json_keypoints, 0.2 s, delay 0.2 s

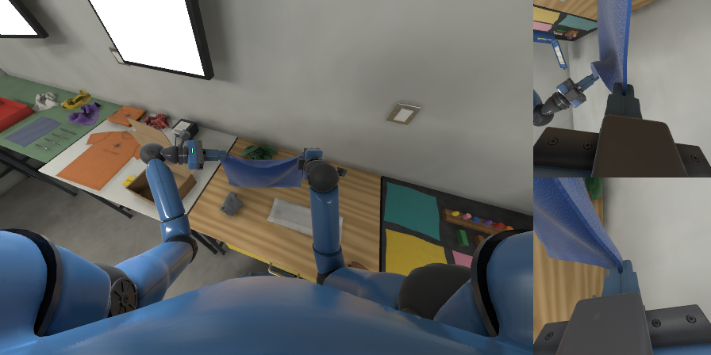R 542 -147 1152, 82 -1 -57, 57 0 82, 4. L 550 167 1149, 28 -89 -35, 96 24 16, 3. Base. Head 0 56. Camera 105 1 1662, 56 0 -83, 0 -100 0
{"right": {"points": [444.0, -145.4, 1221.4, 535.3, -146.6, 1142.6, 549.0, -146.7, 1162.2]}, "left": {"points": [515.9, 274.3, 1190.6, 560.8, 169.8, 1150.7, 538.8, 164.3, 1146.9]}, "base": [0.0, 0.0, 0.000], "head": [0.001, 0.978]}

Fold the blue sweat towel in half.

{"right": {"points": [441.9, -145.8, 1222.1, 532.9, -146.9, 1142.9, 547.6, -147.0, 1163.9]}, "left": {"points": [514.0, 274.0, 1191.5, 557.5, 169.1, 1151.5, 538.4, 164.3, 1148.2]}, "base": [-67.2, 6.2, -0.091]}
